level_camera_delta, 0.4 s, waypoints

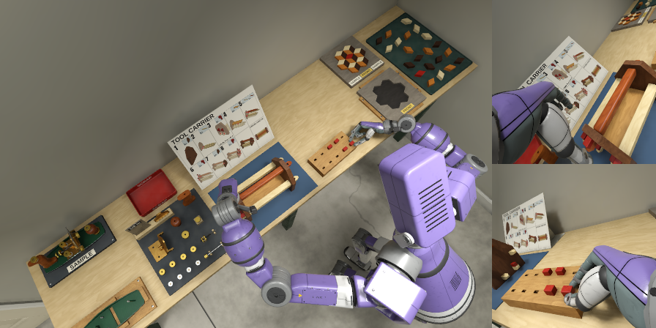R 386 1303 604, -62 59 -52, -64 0 76, 4, tips 16 32 124, 16 59 126, 7 44 74, -10 40 66. L -126 1106 311, 0 100 0, 13 0 -99, 60, tips 15 4 124, 15 -98 125, 6 -43 74, -10 -40 66. Base. Camera 1349, -7 93 36, 100 8 0

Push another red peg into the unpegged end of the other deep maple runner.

R500500500500501499496t503530486i506469484m500500497r500500497 L501499499500500501500t500500500m500500500r500500500 B500500500
